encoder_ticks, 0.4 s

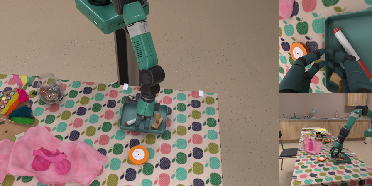R joints -75 68 67 151 -35 55, 297 631 30, 33 15 -93, -67 -66 -34, 0, tips 18 -8 147, 18 8 146, -18 10 147, -18 -8 147. Torso joints 791. Camera 723 1180 1099, -39 -51 -77, -79 61 -1
1191,2822,2812,3764,1653,2671,0,18,-8,147,18,8,146,-18,10,147,-18,-8,147,791

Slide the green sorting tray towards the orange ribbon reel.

1191,2822,2813,3764,1655,2672,17,18,-17,147,18,17,147,-18,16,147,-18,-16,146,791
